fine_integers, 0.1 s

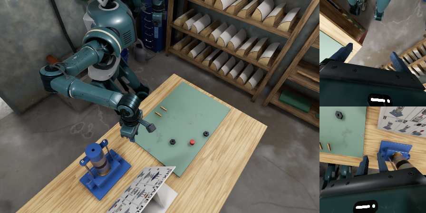R 290 -593 215, -1 0 -100, -12 -99 0, 26. L 271 98 273, 0 0 -100, 0 100 0, 110. Base. Camera 443 -971 937, -8 60 -79, 99 16 2
29028,-59319,21492,31347,-1965,-85,2580,27128,9752,27270,-3,-31413,-2,11000,0,0,0

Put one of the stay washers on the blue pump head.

30702,-57885,17192,31406,1461,40,2580,27130,9761,27268,0,-31407,0,11000,11,10,2
